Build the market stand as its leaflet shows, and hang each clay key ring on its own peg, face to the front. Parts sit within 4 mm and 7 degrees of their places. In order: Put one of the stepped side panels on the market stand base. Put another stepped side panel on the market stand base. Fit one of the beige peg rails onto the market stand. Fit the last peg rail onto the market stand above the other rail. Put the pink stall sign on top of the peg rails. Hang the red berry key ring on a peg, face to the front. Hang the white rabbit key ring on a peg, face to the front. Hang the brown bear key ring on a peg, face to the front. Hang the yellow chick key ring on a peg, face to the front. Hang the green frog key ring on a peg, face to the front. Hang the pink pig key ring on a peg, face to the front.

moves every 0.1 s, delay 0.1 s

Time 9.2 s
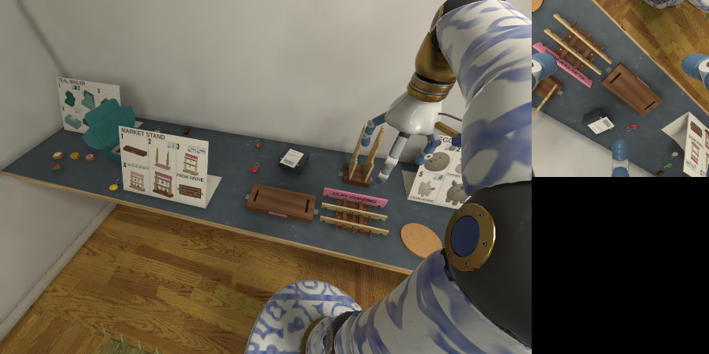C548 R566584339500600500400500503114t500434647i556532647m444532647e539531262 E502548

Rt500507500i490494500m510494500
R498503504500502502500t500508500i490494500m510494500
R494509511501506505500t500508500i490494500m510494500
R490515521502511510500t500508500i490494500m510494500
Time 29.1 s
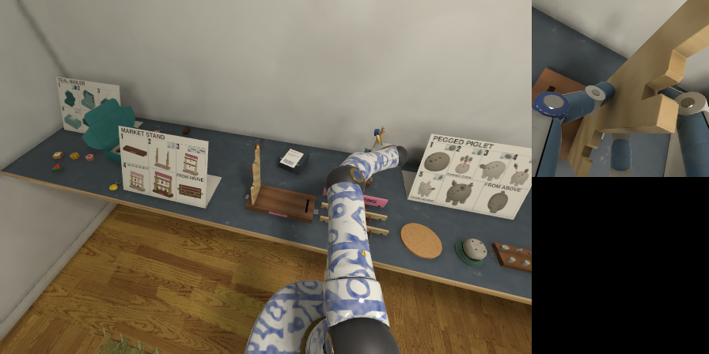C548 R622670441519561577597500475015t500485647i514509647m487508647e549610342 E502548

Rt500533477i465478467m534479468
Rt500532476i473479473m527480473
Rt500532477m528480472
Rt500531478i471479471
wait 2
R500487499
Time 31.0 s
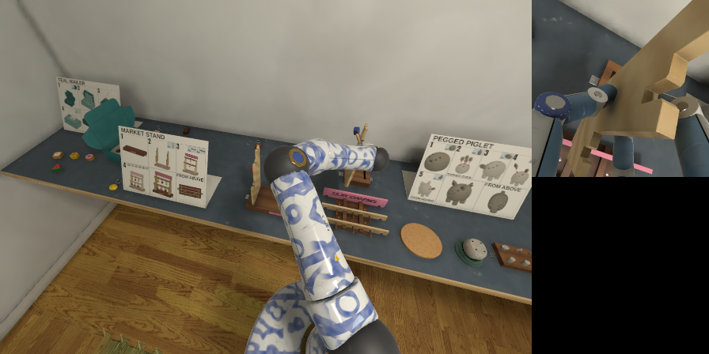C548 R590650417520560577597500475003t500488646i505507643m495507643e507584331 E502548

R456502476e463492474
R456508479e465497474
R458512481e467502475
R463515484499500500500e471506478
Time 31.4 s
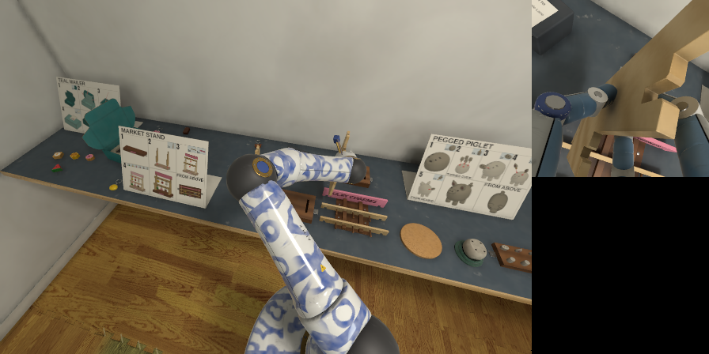C548 R568650405520560577597500475003t500488646i505507643m495507643e490581320 E502548

R468515487e476507481
R475513490e482507485
R482511493e487506489
R490506496e493504494
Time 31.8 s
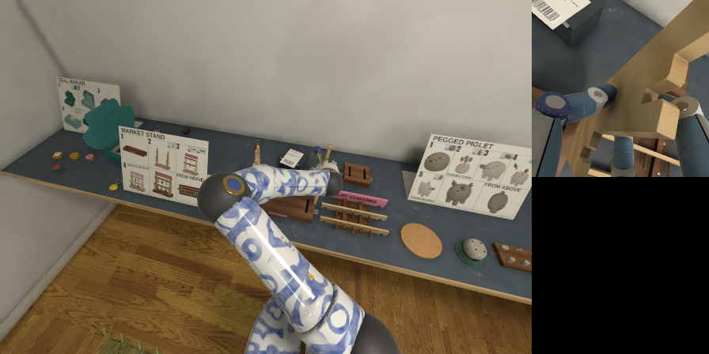C548 R554657399520561577597500475003t500488646i505507643m495507643e479584311 E502548

hold
hold
hold
R494502495499499500500
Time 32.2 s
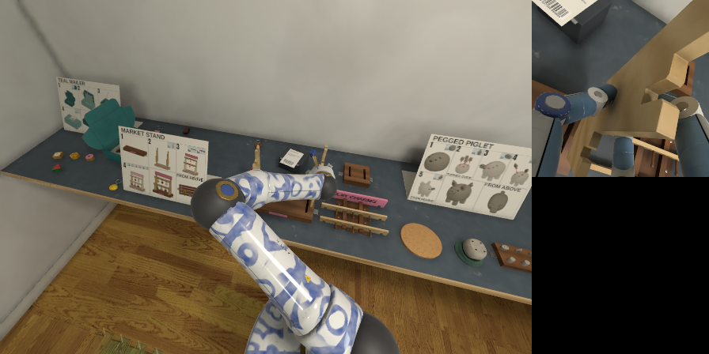C548 R551658398520561577597500475003t500488646i505507643m495507643e477585309 E502548

R488504490499499499500
R489506491499499499500
R493508494499500499500
R497506497
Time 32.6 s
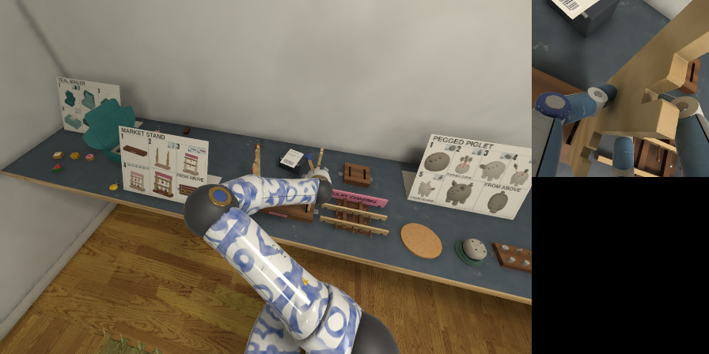C548 R548660395519561577597499476003t500488646i505507643m495507643e475586307 E502548

hold
hold
hold
R499500500
R497501500
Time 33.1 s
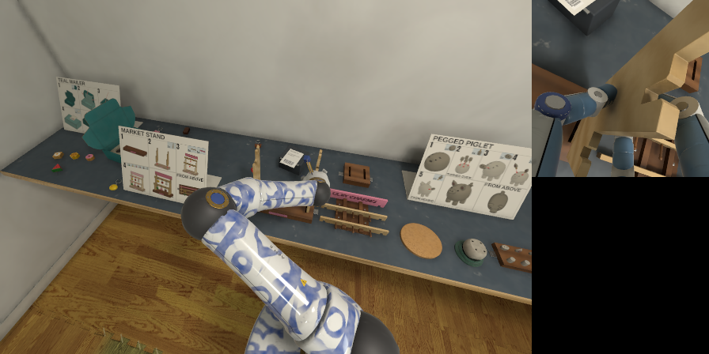C548 R547662394520562576597498476003t500488646i505507643m495507643e473587306 E502548

R497502500
R498504500
R500505500
R500505500
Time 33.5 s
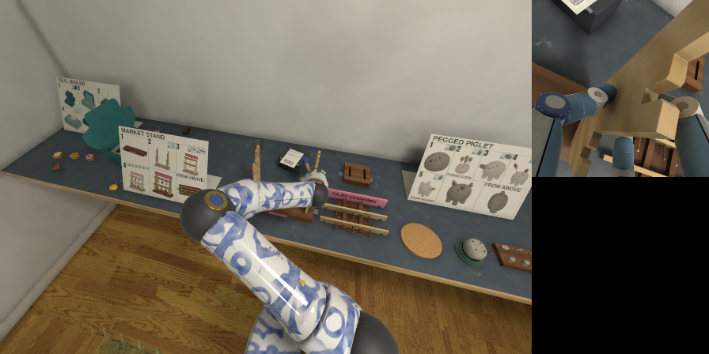C548 R545663394520562576597499476003t500488646i505507643m495507643e473588305 E502548

R500504500
R500504500
R501505500
R501505499
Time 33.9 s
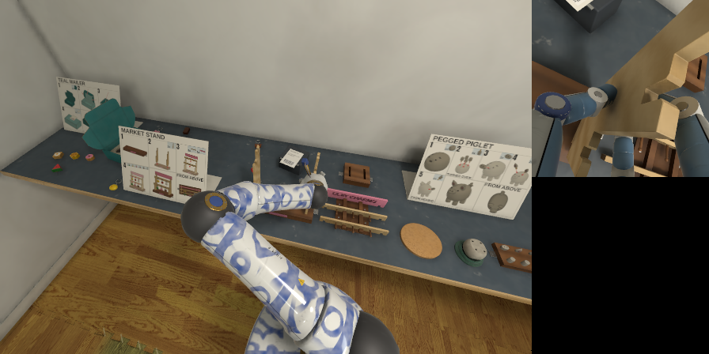C548 R545665395520562576597498476003t500488646i505507643m495507643e472590306 E502548

R500505499
R500505500
R500505500
R500505500
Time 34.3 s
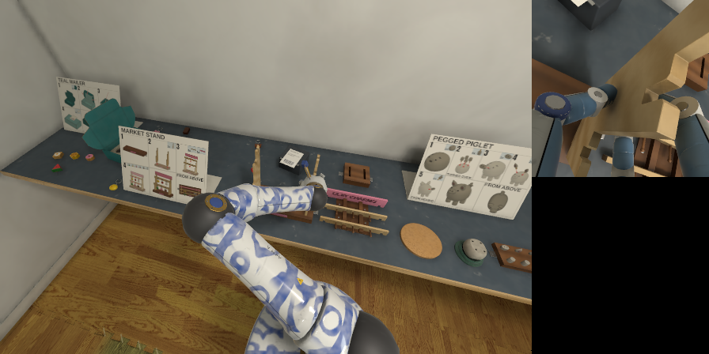C548 R546668395520562576597498476003t500488646i505507643m495507643e472593307 E502548

R500505500
R500505500
R500504499
hold
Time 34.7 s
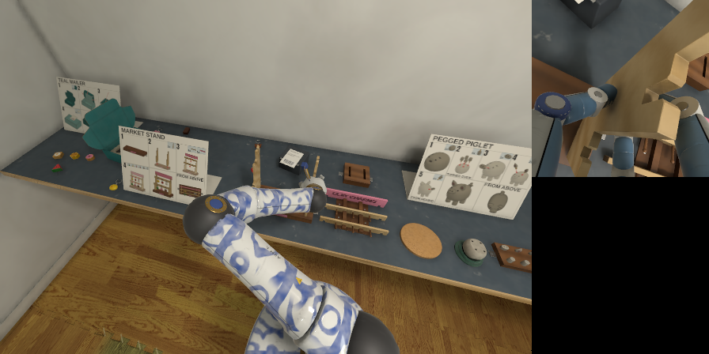C548 R546670395520561576597499476003t500488646i505507643m495507643e472595308 E502548

R500503500
hold
hold
R500500500500500500500
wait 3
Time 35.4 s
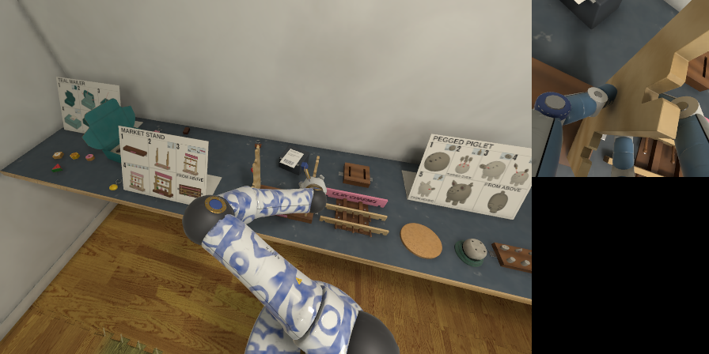C548 R545670394520561577597499476003t500488646i505507643m495507643e472595307 E502548

R500500500
hold
Ri472479471m527480472
Ri473479471m526480472
Rt500523486i480484481m519485482
R500502500t500507497i496495496m504495496
R500503500t500499500i503500500m497500500
R500503500499499500500t500499500i504500500m496500500
Rt500498499i504500500m495501500
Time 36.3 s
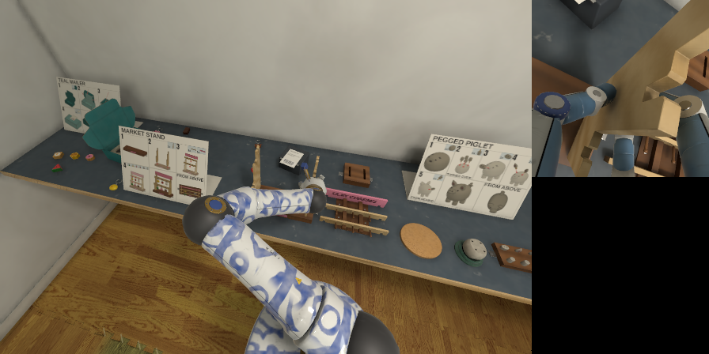C548 R545670394519561577597499476007t500486646i507508643m493508643e472595307 E502548

Rt500498499i504501500m496501500
Rt500494499i508503501m492503501
Rt500491500i512504503m489503503
Rt500493501i510503503
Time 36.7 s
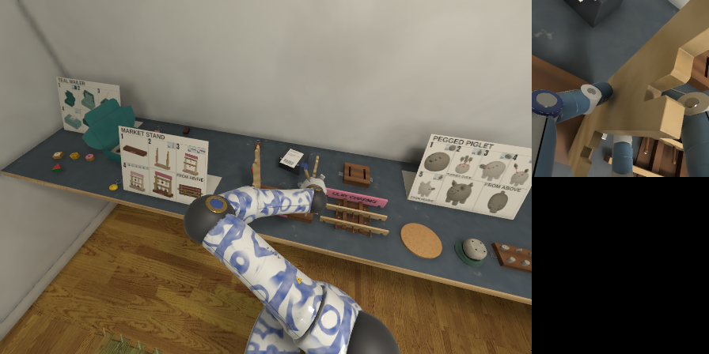C548 R545671394519562576597499477018t500482646i513510644m487510643e472595308 E502548

Rm494501503
hold
hold
R500499498
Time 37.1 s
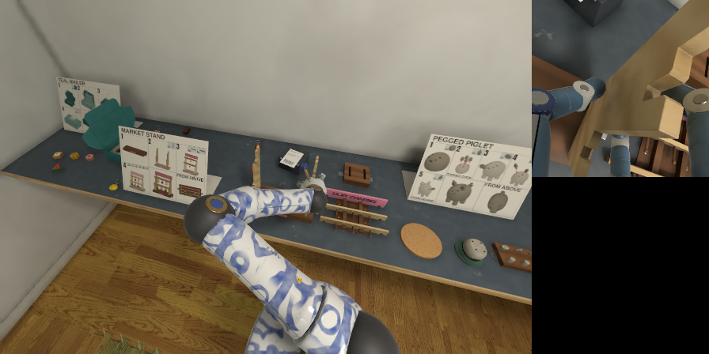C548 R545671394519562576597499477032t500476647i521512646m479512646e472595308 E502548

R498493491
R496486483i499500500
R495480474499500500500
R498478468498499500500
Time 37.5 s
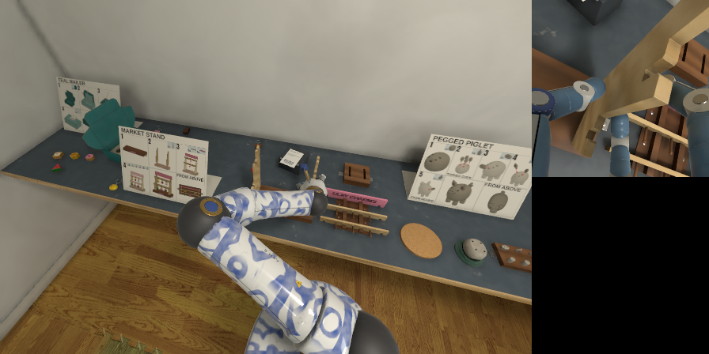C548 R544666389519562576597499477032t500476647i521512646m479511647e471592304 E502548

R510486468495497500500
R523498473491496500500
R534511484487494500500
R540519494485492500500
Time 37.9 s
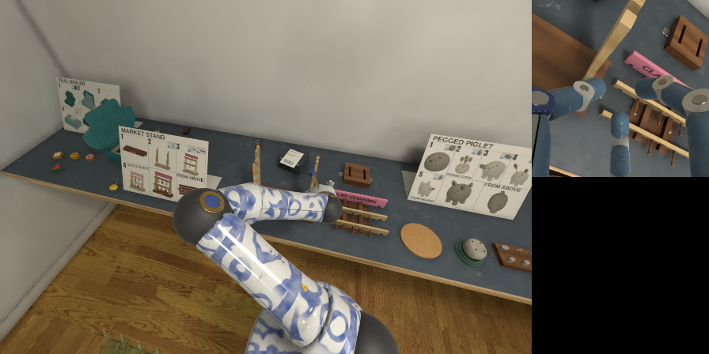C548 R550663376516569571598496482031t500476647i520512646m479511647e473582301 E502548

R539522500484492500500
R536521503484492500500e541508540
R532519505484492501500e537511534
R529518508484492501500
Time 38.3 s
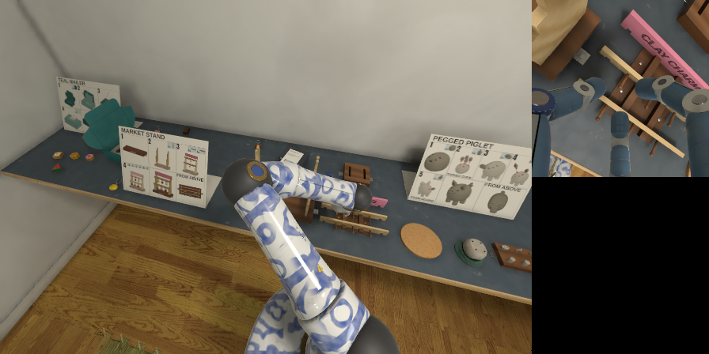C548 R567673376508584554600493496031t500476647i520512646m479511647e490583320 E502548

R527517510484492500500
R526516511484492500500
R524515512485492500500
R523515512485492500500e529525519
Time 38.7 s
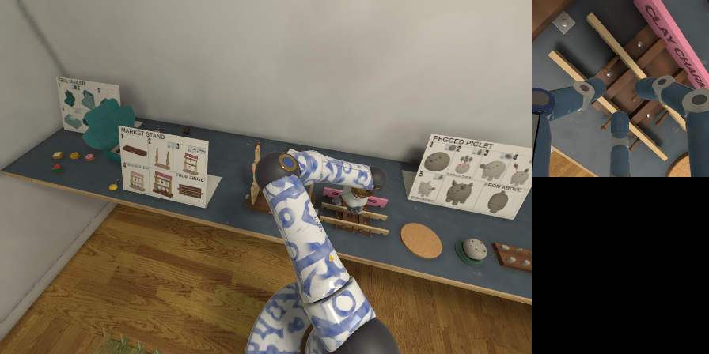C548 R579681380502595532599494510031t500476647i520512646m479511647e505589332 E502548

R523515512485492500500e529528517
R523515512485492500500
R523514512486492500500
R521512510488493499500
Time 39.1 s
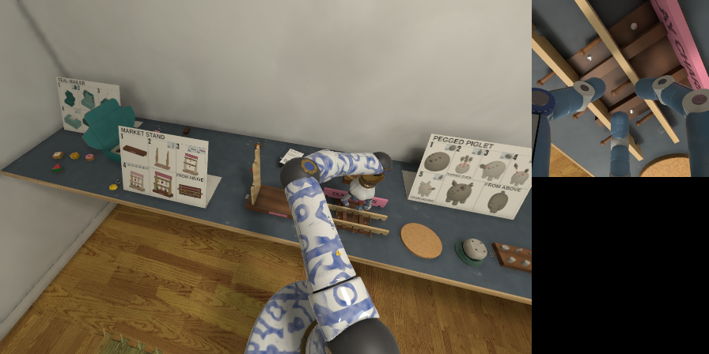C548 R589688384500600508597498523031t500476647i520512646m479511647e519600340 E502548

R512506505
R503501501499499500500
hold
hold
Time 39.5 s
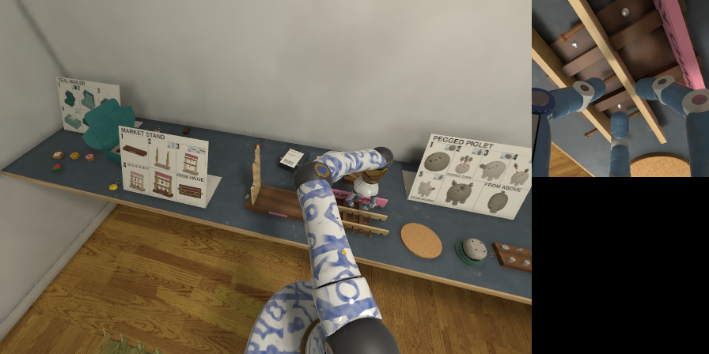C548 R593690386500600499596500528031t500476647i520512646m479511647e528606342 E502548

R500509499501501500500
R500518497
R501521496501500500500e500511501
R500521497501500500500e500512501
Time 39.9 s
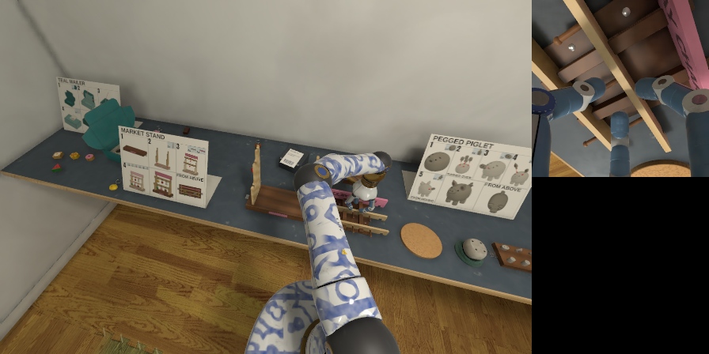C548 R593696385500600500596500527031t500476647i520512646m479511647e528608342 E502548

R500519499e502511501
R500515500e500509500
R500508500
R500502500
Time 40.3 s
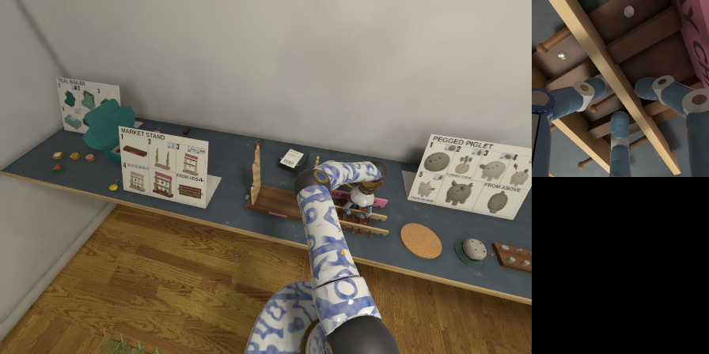C548 R593704384500600500596500527031t500476647i520512646m479511646e529614343 E502548

Rm500501500
hold
Rt500503500i499499500m502500500
Rt500505500i497498500m504499500
Rt500505500
Rt500505500i497498500m503498500
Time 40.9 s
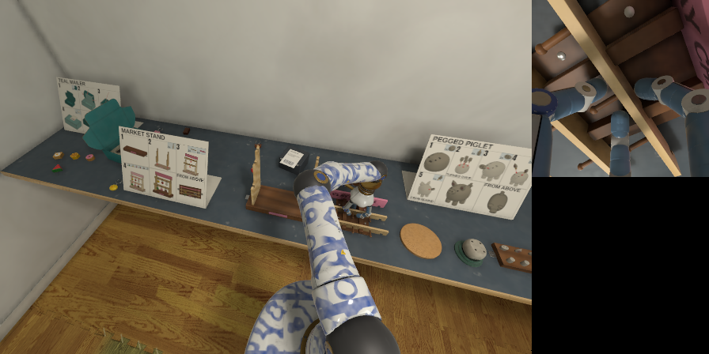C548 R593704384500600500596500527028t500479647i519511646m481511646e529614343 E502548

Rt500505500i497498500m503498500
Rt500505500i497498500m503498500
Rt500505500i496498500m503498500
Rt500505500i496498500m504498500
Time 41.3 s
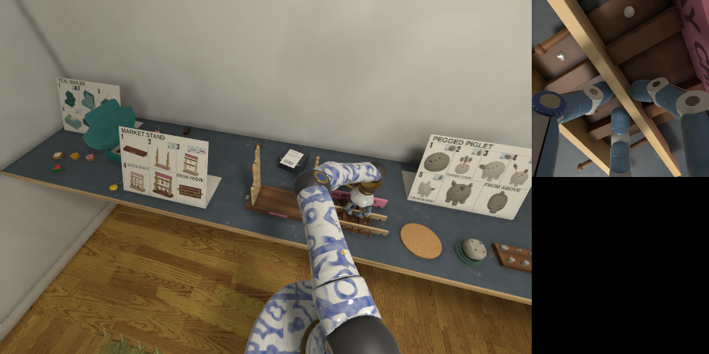C548 R593704384500600500596500527018t500485647i516509646m485509646e529614343 E502548

Rt500505500i496498500
Rt500506500i501500500m504498501
Rt500504499m504498500
Rt500501499m504497500
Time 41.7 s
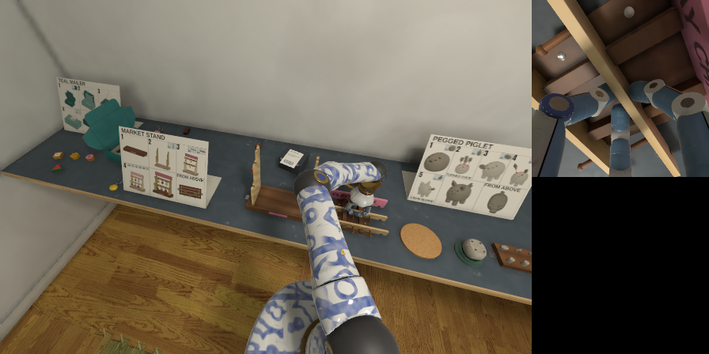C548 R593704384500600500596500527012t500489648i514509647m489507647e529614343 E502548

Rt500499499m505497499
Rt500508496i490494495m508495495
Rt500521488i475486484m522487483
Rt500531479i464479470m533481469
Rt500529479i464479469
